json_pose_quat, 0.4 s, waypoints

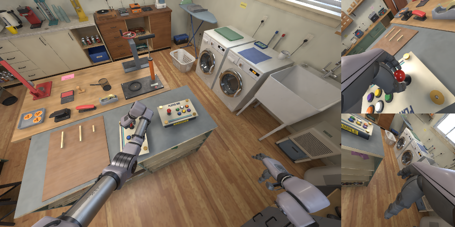R 398 -420 194, 0 0 -100, 100 0 0, 96, tips 15 -12 123, 26 105 124, 5 106 125, -16 106 122, -40 102 103. L 549 383 106, 1 -1 -100, 41 -91 1, 40, tips 15 -19 124, 23 -74 126, 5 -74 125, -11 -40 66, -27 -38 60. Base. Head 11 57. Camera 228 14 855, 53 11 -84, 20 -98 0
{"right": {"position": [0.398, -0.420, 0.194], "rotation": [0.000, 0.707, 0.707, 0.000], "gripper": 0.096, "thumb": [0.015, -0.012, 0.123], "index": [0.026, 0.105, 0.124], "middle": [0.005, 0.106, 0.125], "ring": [-0.016, 0.106, 0.122], "little": [-0.040, 0.102, 0.103]}, "left": {"position": [0.549, 0.383, 0.106], "rotation": [0.004, 0.978, 0.208, 0.006], "gripper": 0.040, "thumb": [0.015, -0.019, 0.124], "index": [0.023, -0.074, 0.126], "middle": [0.005, -0.074, 0.125], "ring": [-0.011, -0.040, 0.066], "little": [-0.027, -0.038, 0.060]}, "base": [0.000, 0.000, 0.000], "head": [0.200, 0.999]}

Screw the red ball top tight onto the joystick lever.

{"right": {"position": [0.398, -0.421, 0.194]}, "left": {"position": [0.549, 0.382, 0.106], "rotation": [0.000, 0.907, 0.421, 0.001], "middle": [0.005, -0.075, 0.125], "little": [-0.027, -0.038, 0.059]}, "head": [0.197, 1.000]}
